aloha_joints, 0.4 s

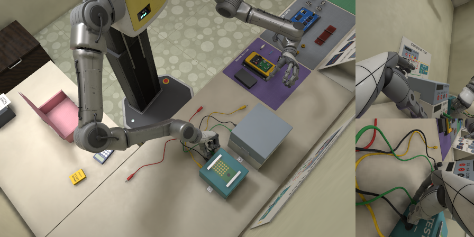R joints 37 57 -82 103 10 -30 -2, 587 -243 32, 55 -28 -79, 14 96 -24, 2, tips 18 38 122, 19 63 123, 7 49 68, -11 47 60. L joints 27 19 5 61 117 -76 -50, 652 156 167, -10 -95 -30, -68 29 -67, 104, tips 9 10 133, 25 -112 135, 6 -113 135, -11 -113 131. Torso joints 864. Camera 757 -591 1234, -30 30 -91, 81 59 -7
[0.463, 0.339, 0.082, 1.063, 2.039, -1.334, -0.875, 1.00, 0.009, 0.010, 0.133, 0.025, -0.112, 0.135, 0.006, -0.113, 0.135, -0.011, -0.113, 0.131, 0.639, 0.989, -1.433, 1.801, 0.169, -0.518, -0.036, 0.02, 0.018, 0.038, 0.122, 0.019, 0.063, 0.123, 0.007, 0.049, 0.068, -0.011, 0.047, 0.060, 0.864]

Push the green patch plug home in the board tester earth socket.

[0.464, 0.339, 0.083, 1.062, 2.039, -1.334, -0.876, 1.00, 0.009, 0.010, 0.133, 0.025, -0.112, 0.135, 0.007, -0.113, 0.135, -0.011, -0.113, 0.131, 0.638, 0.989, -1.434, 1.802, 0.167, -0.519, -0.036, 0.10, 0.016, 0.031, 0.123, 0.018, 0.070, 0.123, 0.007, 0.048, 0.070, -0.011, 0.046, 0.062, 0.864]
